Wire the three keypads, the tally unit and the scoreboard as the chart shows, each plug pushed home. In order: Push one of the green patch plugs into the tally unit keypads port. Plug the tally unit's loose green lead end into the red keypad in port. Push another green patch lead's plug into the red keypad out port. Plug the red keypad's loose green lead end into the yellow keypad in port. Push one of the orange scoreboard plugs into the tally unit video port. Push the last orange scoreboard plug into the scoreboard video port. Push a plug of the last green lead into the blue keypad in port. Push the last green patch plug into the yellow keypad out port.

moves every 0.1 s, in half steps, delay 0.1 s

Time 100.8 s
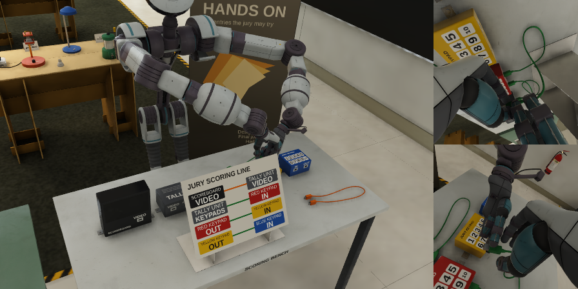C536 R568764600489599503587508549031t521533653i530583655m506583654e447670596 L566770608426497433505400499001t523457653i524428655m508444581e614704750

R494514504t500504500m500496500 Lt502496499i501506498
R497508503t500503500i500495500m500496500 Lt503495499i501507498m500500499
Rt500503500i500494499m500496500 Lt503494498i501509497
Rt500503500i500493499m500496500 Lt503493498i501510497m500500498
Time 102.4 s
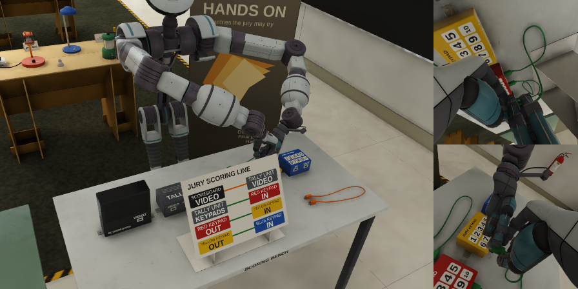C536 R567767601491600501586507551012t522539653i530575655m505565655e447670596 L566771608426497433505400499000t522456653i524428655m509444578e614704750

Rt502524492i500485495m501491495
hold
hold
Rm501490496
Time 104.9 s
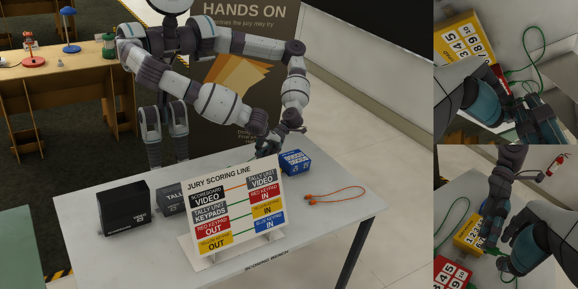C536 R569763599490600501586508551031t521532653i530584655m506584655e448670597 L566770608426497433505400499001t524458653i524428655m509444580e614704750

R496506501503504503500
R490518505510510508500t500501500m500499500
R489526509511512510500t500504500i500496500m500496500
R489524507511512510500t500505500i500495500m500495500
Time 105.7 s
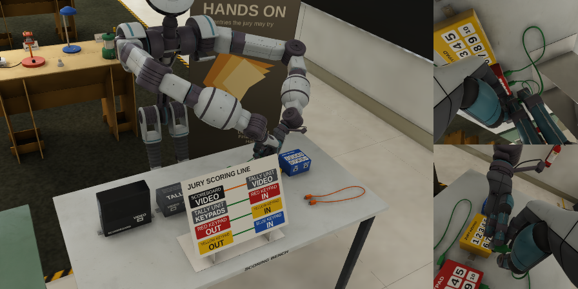C536 R566768601484598510589510544020t521538653i530578655m506578655e449672597 L566770608426497433505400499001t523458653i524428655m509444581e614704751

R500500500t500505500i500493500m500494500 Lt501495499
Rt500500499i500498500m500494500 Lt501494498i501506498m500500499
Rt500506498i500494498m500498499 Lt501492498i501508498
Rt501517495i500487496m501494497 Lt501491498i501509498m500500498
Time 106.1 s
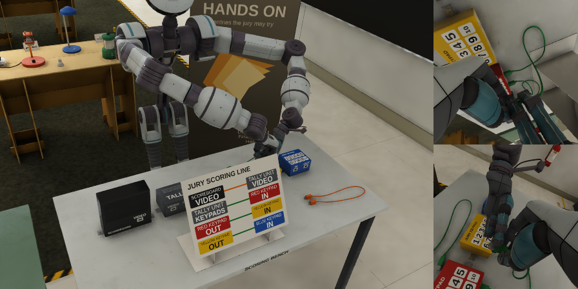C536 R566768601484598510589510544011t521541654i530574656m505570656e449672597 L566770608426497433504400499001t523458653i524428655m509444581e614704750

Rt502525492i500482494m501492496 Lt501490497i501510497
Rt503526491i500482493 Lt502489497i502511496
Ri499482493 Lm500500499
hold
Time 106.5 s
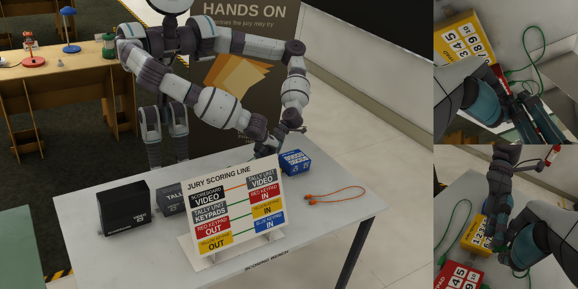C536 R566768601484598510589510544008t522543653i531573655m506570655e449672597 L566770608426497433504400499000t522457653i524429655m509444579e614704750

Rm500492496
Lt502493498i501507498
L502500501t500498499i500502499
Lt500501500i500499500
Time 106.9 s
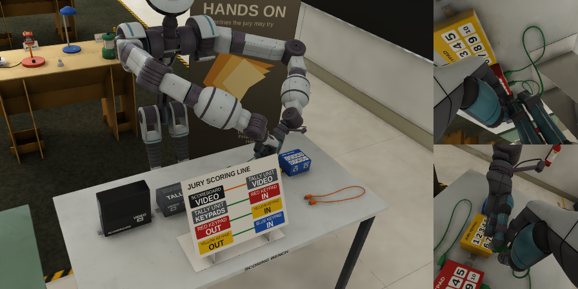C536 R566768601484598510589510544008t521543653i530573655m506569655e449672597 L566770608426497433504400499000t522457653i524429655m509444579e614704750

hold
L504500506501502498500t501501500
L515496524499502496500i500499500
L528488537497504491500t501503500i500497500e503482537
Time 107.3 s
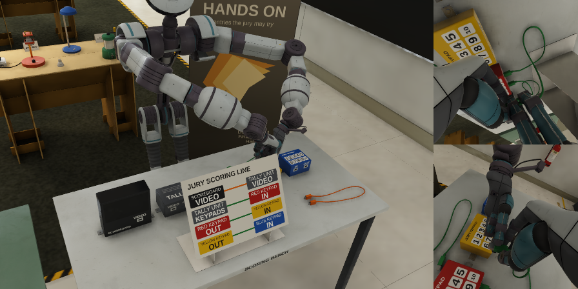C536 R566768601484598510589510544008t521543653i530573655m505569654e449672597 L566770608426497433504400499002t522459653i524427655m509444579e614703751

L532474532493510483500t500506500i499492500m500500502e502474532
R503504503 L527462513492514474500t499505500i499494500m500501509
R513520500501504498500 L522454497489516469500t499502500i499496500m500500507
R522546497501508496500 L521456488490518467500m500500504
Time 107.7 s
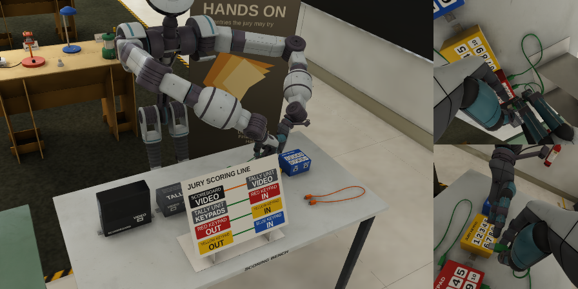C536 R566768601484598510589510544008t521543653i530573655m505569654e449672597 L572766614422503438493400504010t522464653i524421655m509445582e615699757

R533566496502514494500 L520456485488518466500m500502505
R541572497502516494500 L522450484488518466500m500502505
R542578499502516494500 L522450486488516466500m500501504
R540580499502514494500 L521450488488516466500m500499502
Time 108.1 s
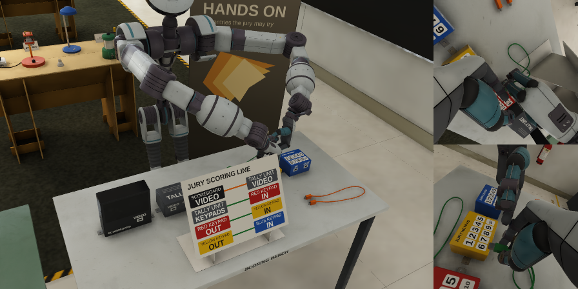C536 R572779601488598513593507537008t521543653i530573655m505569654e453680598 L576758612417517447472405514010t521464653i523420655m509447590e615694756

R534574499500514494500 L517452487488516466500m500499502
R527568496500512494500 L517452487488518466500m500499502e500472494
R520560496499508496500 L518452485487518468500e500470494
R516554497501506496500 L519452487487516468500
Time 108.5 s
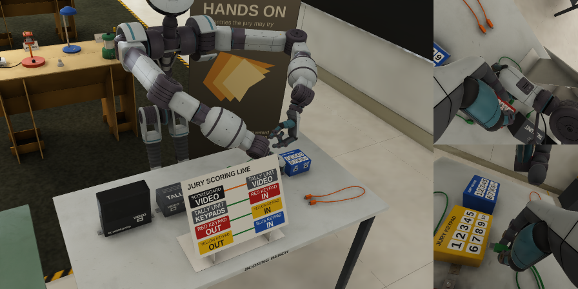C536 R580794601492599515596503528008t521543653i530573655m505569654e459692600 L580749610417532454453416526010t521464653i523420655m509446592e615689755

R511546497 L519454487488516466500
R507536498 L518452489488516466500
R503520499498500499500 L516452489488516466500
L516452489488516466500
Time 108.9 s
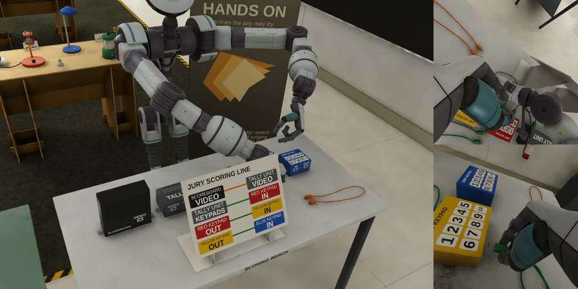C536 R582803600494599516597502526008t521543653i530573655m505569654e461701602 L584740607421547460439431540010t521464653i523420655m509446593e615684754

L517452487488518466500
L517454487488518466500
L516454489488516466500
L516454489487516468500e498478499
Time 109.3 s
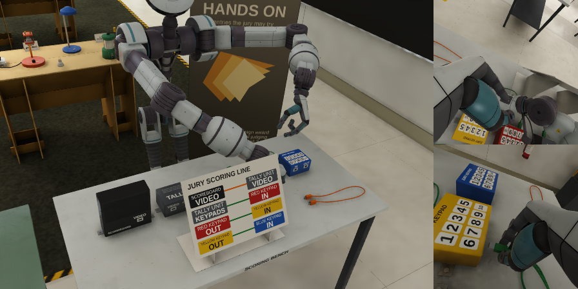C536 R582804600494599515597502526008t521543653i530573655m505569654e462701602 L588731605429561465431450553010t521464653i523420655m509446593e615681753

L516454489487516468500
L516452489488516466500
L514452490488516466500
L514454490488516466500
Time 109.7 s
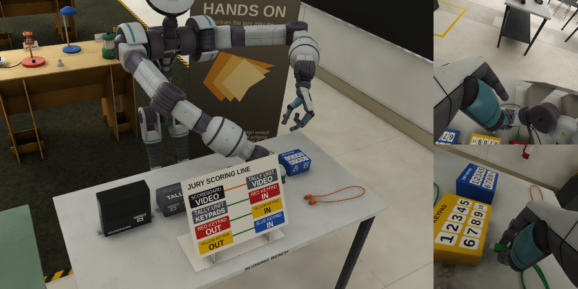C536 R582804600494599515597502526008t521543653i530573655m505569654e462701602 L592722603441573466429472564010t521464653i523420655m509446593e614677753

L514458490489516469500
L514458490489516469500
L514460490491516472500
L513464492490514473500e497486501
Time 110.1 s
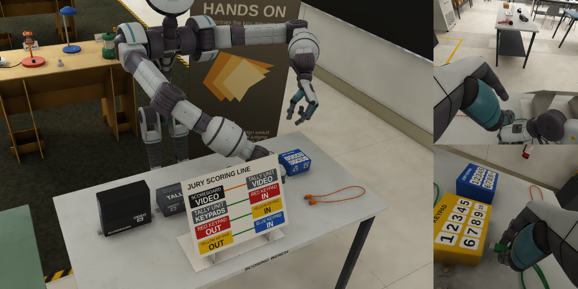C536 R582804600494599515597502526008t521543653i530573655m505569654e462701602 L595714601454582466433493573010t521464653i523420655m509446593e614675753

L511470493491510478500
L508474496493508483500
L508482496494508485500
L506484496496506488500
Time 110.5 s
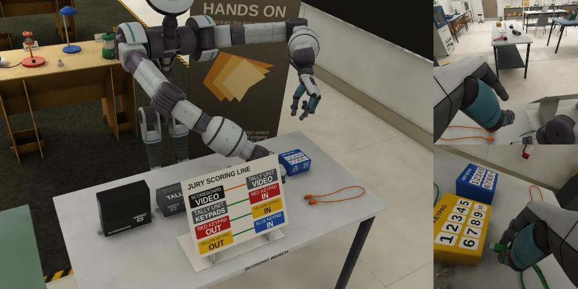C536 R582804600494599515597502526008t521543653i530573655m505569654e462701602 L598707599465587464439508579010t521464653i523420655m509446593e614673753

hold
L500496500499502497500
hold
hold
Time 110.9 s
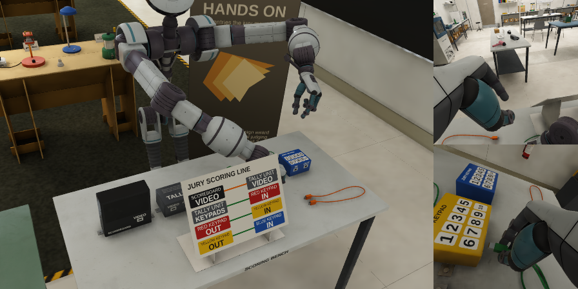C536 R582804600494599515597502526008t521543653i530573655m505569654e462701602 L598705598469588463442513580010t521464653i523420655m509446593e614673753

R500500500
R500504500505496504500
R499508504509490505500
R497510508509490505500
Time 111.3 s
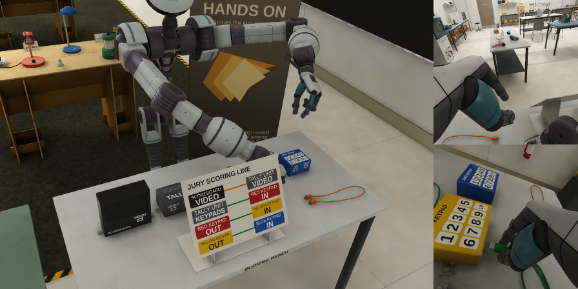C536 R582805600493598517596502527008t521543653i530573655m505569654e462702602 L598705599469588463442513580010t521464653i523420655m509446593e614673753

R496506507
R496500507502498501500
R495498509
R495500509
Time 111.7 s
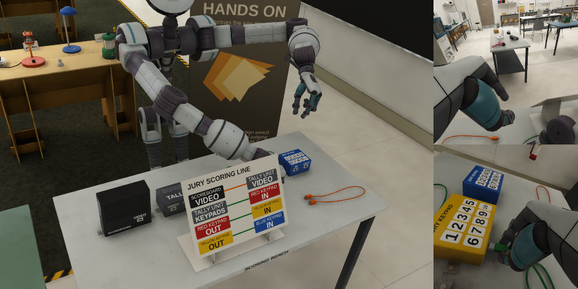C536 R581806601490598520595503531008t521543653i530573655m505569654e463705603 L599705598469588463442513580010t521464653i523420655m509446593e614673753

R496500507
R496500505
R496502507
hold
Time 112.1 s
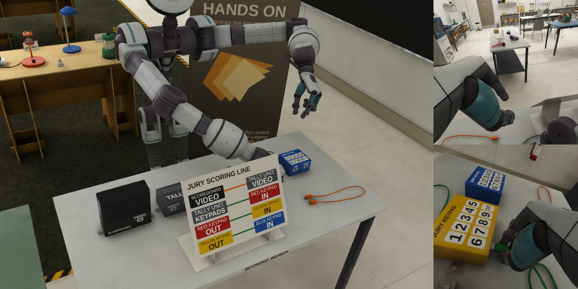C536 R581805603491598520595503531008t521543653i530573655m505569654e462705603 L599705598469588463442513580010t521464653i523420655m509446593e614673753

hold
hold
hold
R497502509 L500500500
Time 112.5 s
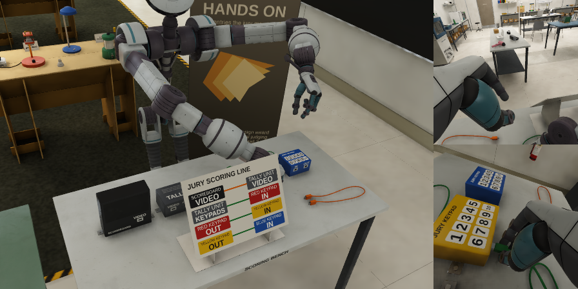C536 R580805603491598520595503531008t521543653i530573655m505569654e462704603 L599705598469588463442513580010t521464653i523420655m509446593e614673753

R494502513
R491502516
R491502516
R490504518
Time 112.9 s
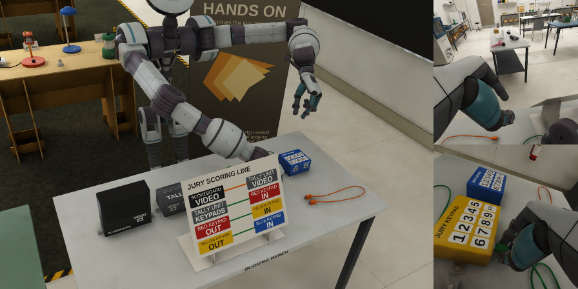C536 R580805604491598520595503531007t521544653i529573655m505569654e461703602 L599706598469588463442513580010t521464653i523420655m509446593e614673753

R489504520
R488502523
R488502523
R488502523
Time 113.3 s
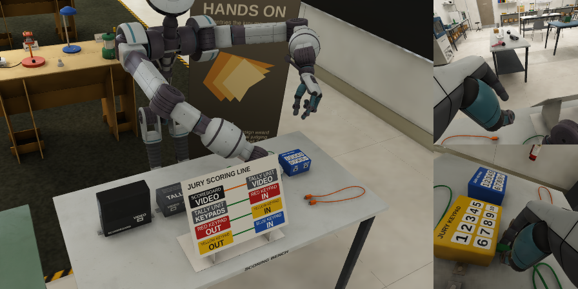C536 R579806605491598520595502530007t519545653i529574655m505570655e460702601 L599706598469588463442513581010t521464653i523420655m509446593e614673753

R489502520
hold
hold
hold
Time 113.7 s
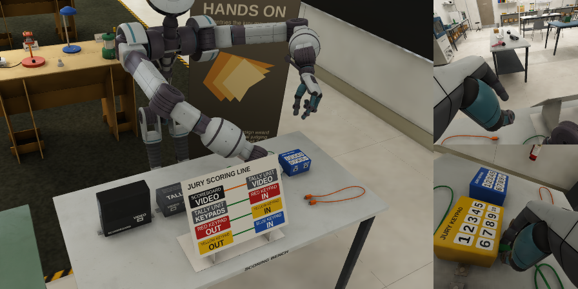C536 R579806606491598520595502530007t517546652i529574655m505572655e460702601 L599706598469588463442513581010t521464653i523420655m509446593e614673753

R495502509
R497502501t507522492
R498502499t506514495i500488495m501495496
R498502499t504499499i500500498m501504498
R500500500t504489501i500508499m500510499
